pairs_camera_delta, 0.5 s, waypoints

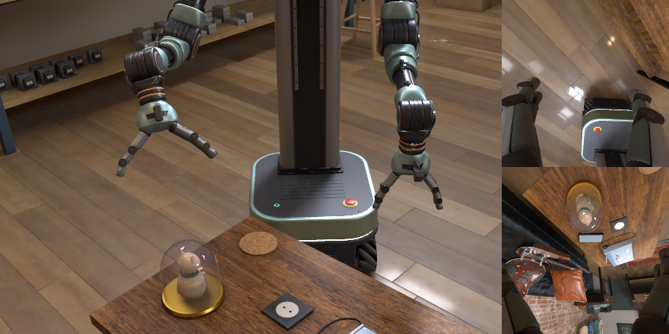R -179 3 1315, 24 97 -8, 94 -21 27, 126, tips 0 -102 126, 12 101 129, -12 101 129. L 384 87 1476, 6 87 49, -100 3 6, 126, tips 0 75 145, 12 -74 147, -12 -74 147. Camera 937, -6 -87 -49

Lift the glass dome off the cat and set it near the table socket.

R: position x=+5 y=+75 z=+42 thumb thumb_x=+0 thumb_y=+0 thumb_z=+0 index index_x=+0 index_y=+1 index_z=-1 middle middle_x=+0 middle_y=+1 middle_z=-1 | L: position x=+6 y=+75 z=+42
